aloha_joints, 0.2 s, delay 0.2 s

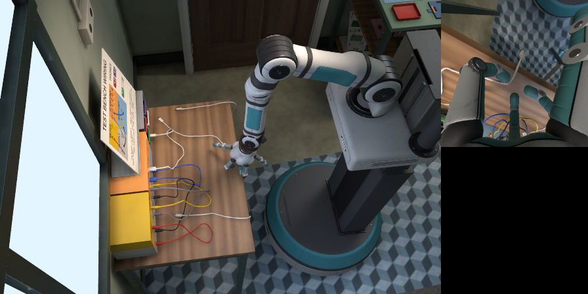R joints 1 62 118 25 -12 -92, 478 -25 798, 18 -9 -98, 41 91 -1, 36, tips 0 -26 133, 113 -37 129, 15 21 133, -15 21 133, -113 -37 129. Torso joints 848. Base. Camera 626 781 2360, -5 -49 -87, -99 11 0
[0.011, 1.074, 2.063, 0.436, -0.203, -1.600, 0.23, 0.000, -0.026, 0.133, 0.113, -0.037, 0.129, 0.015, 0.021, 0.133, -0.015, 0.021, 0.133, -0.113, -0.037, 0.129, 0.848, 0.000, 0.000, 0.000]

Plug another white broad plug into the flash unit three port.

[-0.003, 0.884, 2.232, 0.514, -0.218, -1.675, 0.25, 0.000, -0.028, 0.133, 0.113, -0.037, 0.129, 0.017, 0.023, 0.133, -0.017, 0.022, 0.133, -0.113, -0.036, 0.130, 0.848, 0.000, 0.000, 0.000]
